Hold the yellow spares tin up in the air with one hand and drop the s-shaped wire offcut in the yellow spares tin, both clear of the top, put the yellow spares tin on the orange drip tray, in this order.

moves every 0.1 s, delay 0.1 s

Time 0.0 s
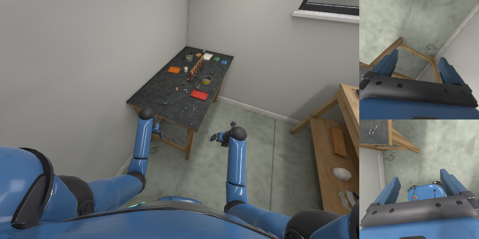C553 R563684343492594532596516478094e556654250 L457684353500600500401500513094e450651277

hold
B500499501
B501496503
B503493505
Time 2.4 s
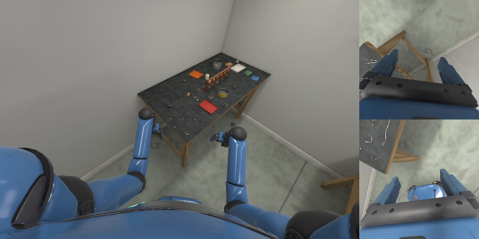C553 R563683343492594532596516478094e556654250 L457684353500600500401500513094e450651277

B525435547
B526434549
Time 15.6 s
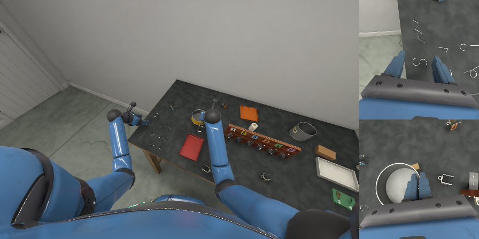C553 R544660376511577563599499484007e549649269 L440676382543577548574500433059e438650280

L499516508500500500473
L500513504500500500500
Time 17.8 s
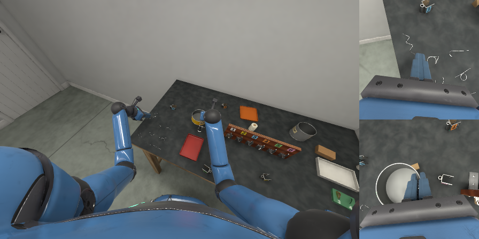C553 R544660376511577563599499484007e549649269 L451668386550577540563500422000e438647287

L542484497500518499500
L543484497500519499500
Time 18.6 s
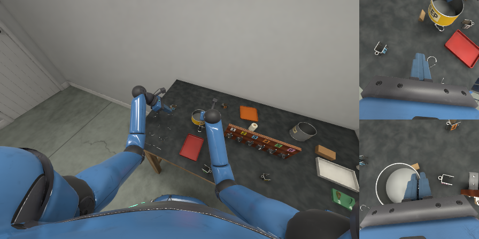C553 R544660376511577563599499484007e549649268 L488654383565576508513499401000e447639302

L541484497500518499500
L540484497500518499500
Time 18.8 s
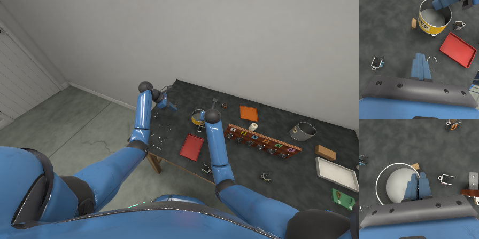C553 R544660376511577563599499484007e549649269 L497651382565576499499500400000e451635307

L539483497500518499500
L537484497500517499500
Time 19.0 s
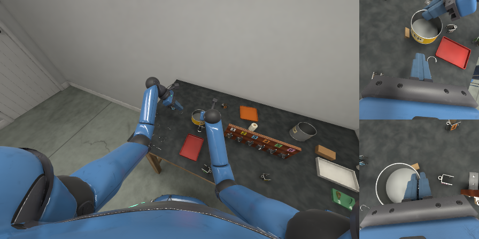C553 R544660376511577563599499484007e549649268 L506647382565575490485500401000e455631312

L529488498500513500500
L519492498500509500500
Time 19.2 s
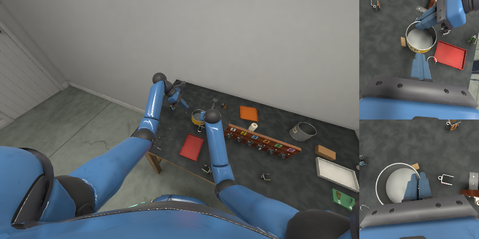C553 R544660376511577563599499484007e549649268 L513644381564575482473500404000e460626316

L509496499
hold
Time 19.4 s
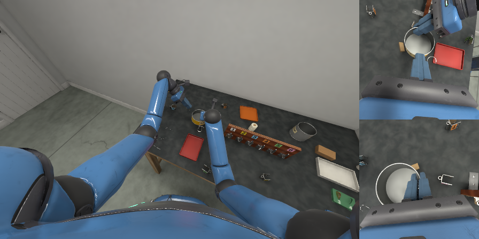C553 R544660376511577563599499484007e549649268 L517643381562575478467500405000e462622319

hold
hold
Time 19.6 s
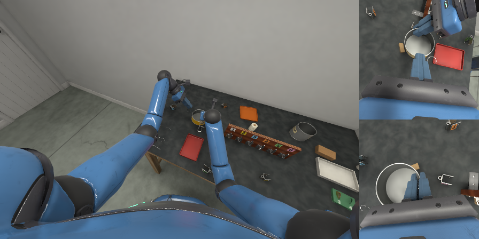C553 R544660376511577563599499484007e549649269 L517643381562575478467500405000e463622319

hold
L507501501
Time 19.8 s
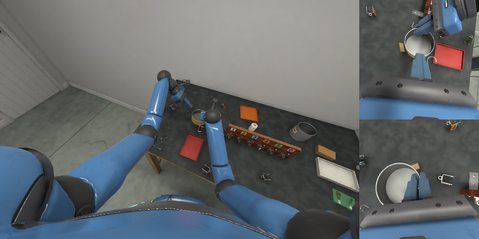C553 R544660376511577563599499484007e549649269 L517643381562575478468500405000e463622319

L515502501
L522505501
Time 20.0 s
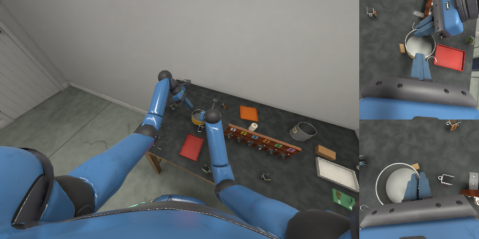C553 R544660376511577563599499484007e549649269 L519643381563575479468500405000e464621319

L527508502
L524511499
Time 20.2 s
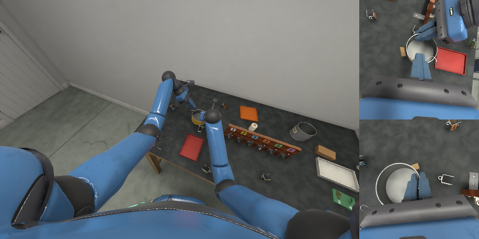C553 R544660376511577563599499484007e549649269 L524645381562575478468499405000e466620319

L518513496
L511517494
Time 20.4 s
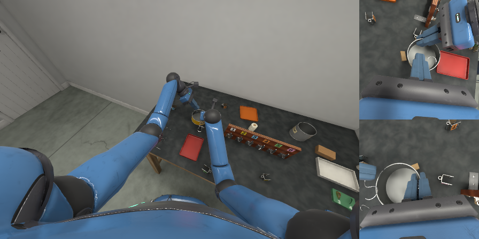C553 R544660376511577563599499484007e549649268 L529647381562575478468500405000e468619319

L508517492501501499500
L505515493
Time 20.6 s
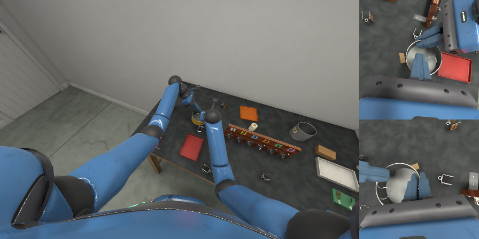C553 R544660376511577563599499484007e549649269 L531651380562575478467500405000e470620318

L504512495500500500522
L502507497
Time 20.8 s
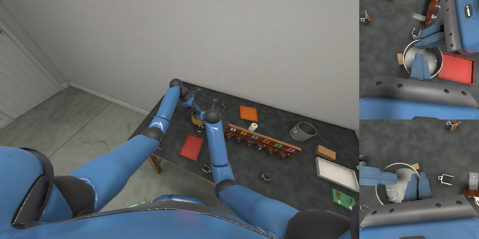C553 R544660376511577563599499484007e549649269 L533654378563575478467500406000e470622317

hold
hold
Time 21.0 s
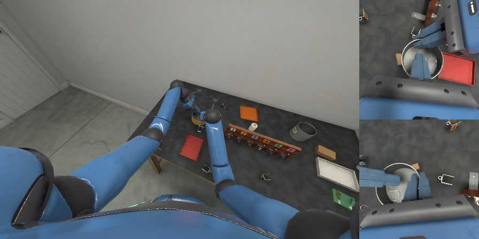C553 R544660376511577563599499484007e549649269 L533655378563575478467500406000e470623316

hold
hold
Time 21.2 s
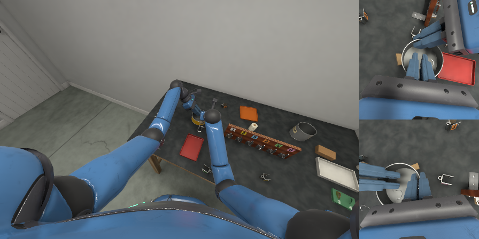C553 R544660376511577563599499484007e549649269 L533655378563575478467500406017e470623316

hold
hold
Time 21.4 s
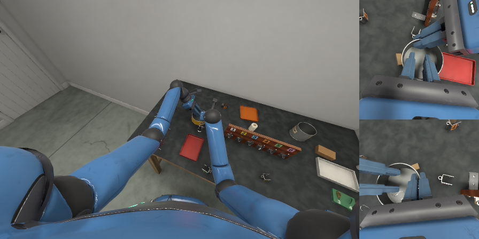C553 R544660376511577563599499484007e549649269 L533655378563575478467500406022e470623316

hold
L498492503
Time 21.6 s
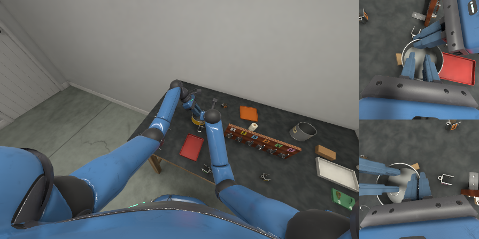C553 R544660376511577563599499484007e549649269 L533655378563575478467500406022e470623316

L494484506
L489478507500499500500
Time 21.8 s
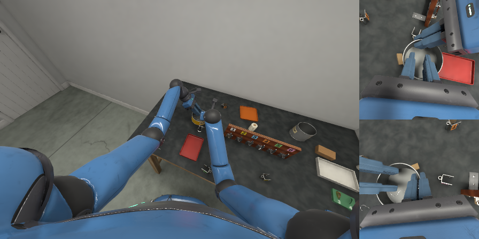C553 R544660376511577563599499484007e549649269 L532653379563575478467500406022e470622316

L485477507500497500504
L481483504500491500500
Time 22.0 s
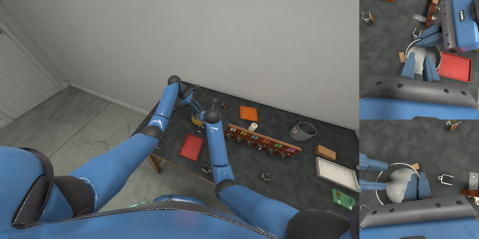C553 R544660376511577563599499484007e549649268 L529648380563575479468500405022e469621318

R501499500 L479491499500486500507
R509497501500502500500 L477497494500483501500
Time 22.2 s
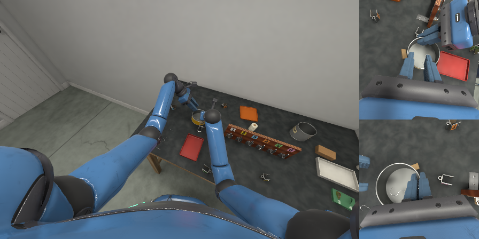C553 R544660376510577563599499484007e549649268 L525645381564575484476500403029e467622317

R520494504500504500500 L476498493500483501504
R534492507500506500500 L475500493500483500500
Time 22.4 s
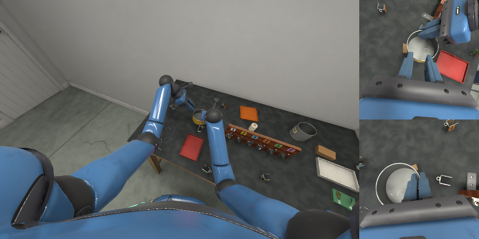C553 R547659377512577562598499482007e550649269 L520644380565576493489500401033e464628313

R545491510500508500500 L475500493499483500503
R552492511500510500500 L475500493499483500500
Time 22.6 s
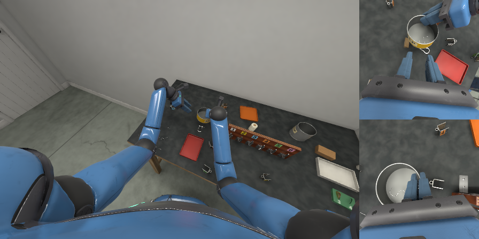C553 R555657379515577562597499477007e551648271 L514644378566575502503500400036e461633308

R554493511500510500500 L475500493500483501504
R555496509500510500500 L474500493500483501500
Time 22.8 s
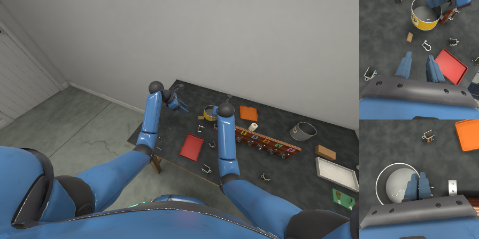C553 R567656381519577560595500470007e554647274 L508644377565576510516500401040e458637303

R555496508501510500500 L474499493500483500503
R555498508501510500500 L474499493500483500500
